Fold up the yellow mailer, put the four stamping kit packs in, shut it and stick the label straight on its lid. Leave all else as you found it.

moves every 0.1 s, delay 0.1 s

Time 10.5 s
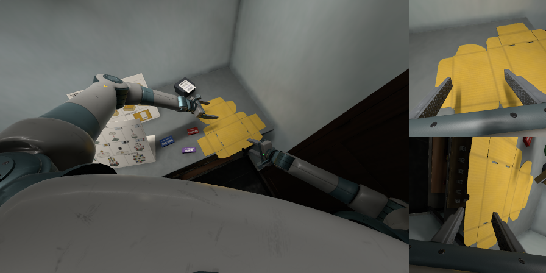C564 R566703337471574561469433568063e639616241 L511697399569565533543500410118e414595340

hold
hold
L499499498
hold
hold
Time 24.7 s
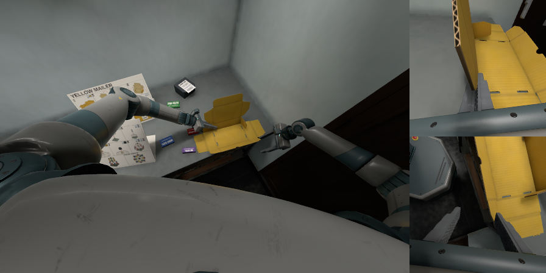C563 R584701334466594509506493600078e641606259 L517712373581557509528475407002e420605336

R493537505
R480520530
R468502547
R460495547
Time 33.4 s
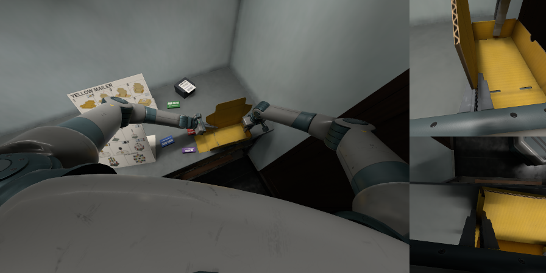C563 R567713368496599511405500470008e613602301 L518712373579558520530493405002e414611330

L500499499500501500540
L500498499500501500540
L500499499500500500540
L500499499501500500540
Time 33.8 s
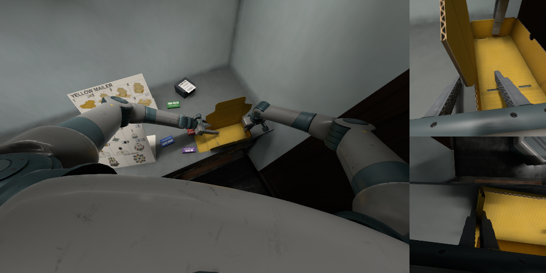C563 R567713368496599511405500470008e613602301 L518712373579559519529493405082e414610330

L500499499501500500528
hold
R499503498 L492498494501502508500
R499501498 L477497485502506521500
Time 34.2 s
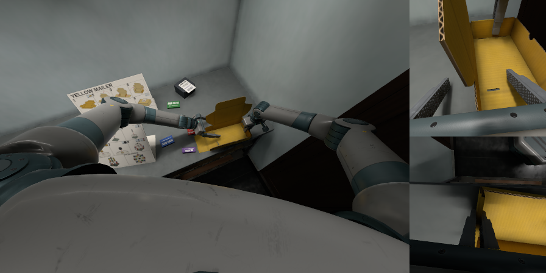C563 R567713368496599511405500470008e613602301 L518712372579559520529493404128e413611330

R499500498 L464495476505510533500
L456495469506513541500
L455496466507514544500e538428545
L457497465508516545500e550442537
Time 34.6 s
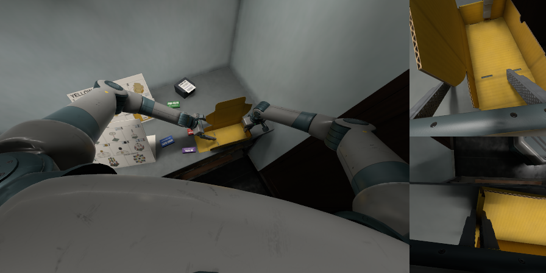C564 R567713367496599511405500470008e613602301 L509711366561578517521505402128e413596339

L468498458506514538500e541471520
L486499446504511526500e521505502
L502499449501501514500e506526490
L513499466500490506500e505532487
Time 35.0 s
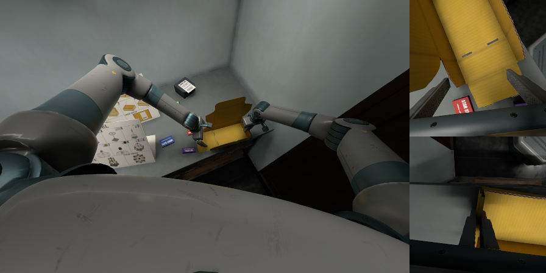C564 R567713367496599511405500470008e613602301 L498710354526595517501517402128e423584347

L517499487499480502500
L519500500499475501500
L515500508500477500500
L507500516
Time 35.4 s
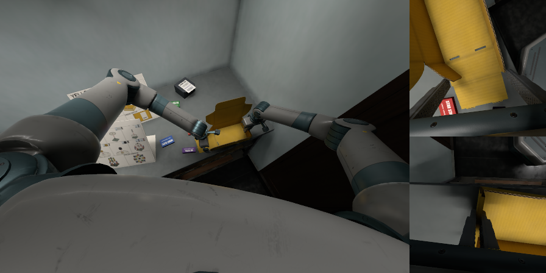C564 R567713367496599511405500470008e613602301 L504710346518596520516517403128e425594343

L501499518
L498499514
L499499507500500500500
hold
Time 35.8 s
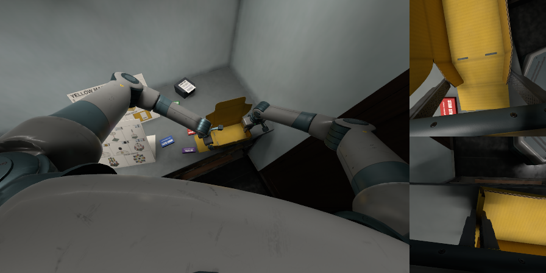C564 R567713367496599511404500471008e613602301 L505710351515596522528517406128e427595343

R499500498
hold
hold
L508499500500499500490
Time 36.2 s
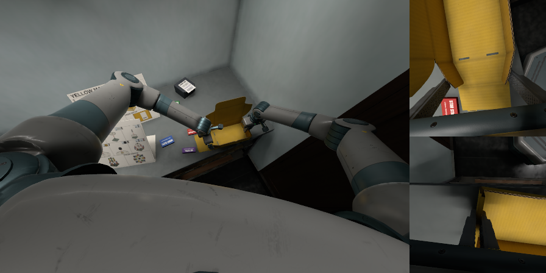C564 R567713367496599511404500471008e613602301 L505710351515596522528517406128e427595343

L519499502500498500490
L538499508500498500460e538503502
L552499513501498499490e551503501
L545499512501499499480e544502501
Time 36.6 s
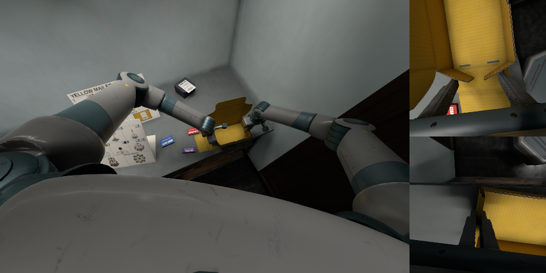C564 R567713367496599511404500471008e613602301 L512710353514597522530517406078e432596343

L528499507e526500500
Le512503499
L502500500
hold
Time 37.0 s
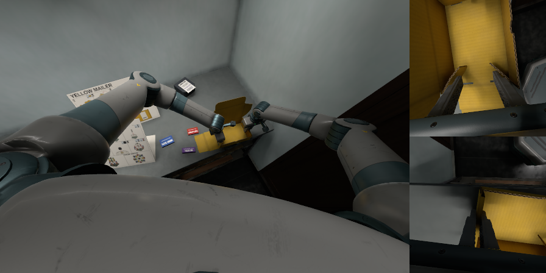C564 R567713367497599511404500471008e613602301 L521710356514596522530517406068e442595344

L500499499500500500500
L500499499
hold
hold
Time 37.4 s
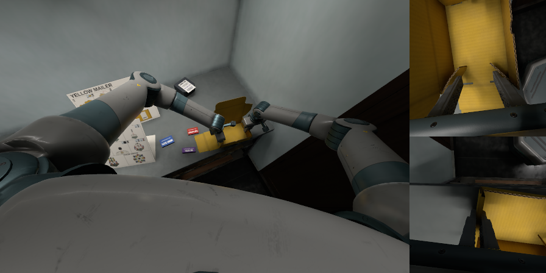C564 R567713367497599511404500471008e613602301 L521710356514596523530517406068e442596343

hold
hold
L499499500
L498499500
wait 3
L509499504500500500524
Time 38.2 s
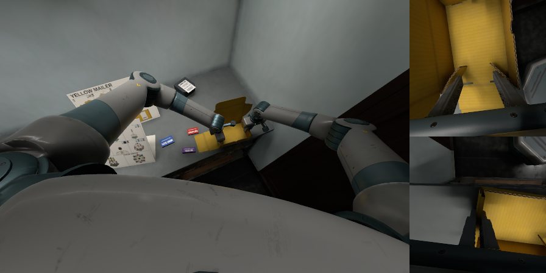C564 R567712367496599511404500471008e613602301 L521710356514596522530517406068e442595344

L518499508
L519499508
hold
hold
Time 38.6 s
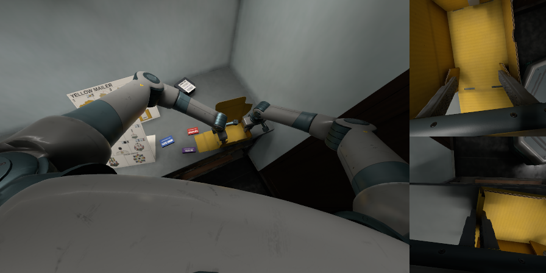C564 R567713367496599511404500471008e613602301 L525710358514597522530517406092e446595343

L501500500
hold
hold
hold
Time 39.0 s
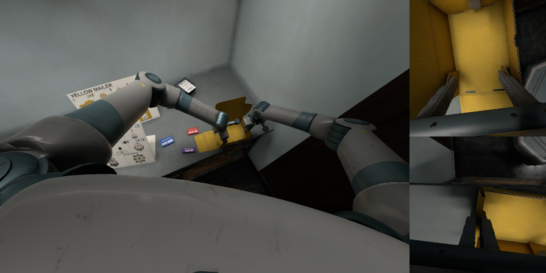C564 R567713367496599511404500471008e613602301 L526710358514597522530517406092e447596343

hold
hold
hold
L498497498501500500490
L497492496501498499490
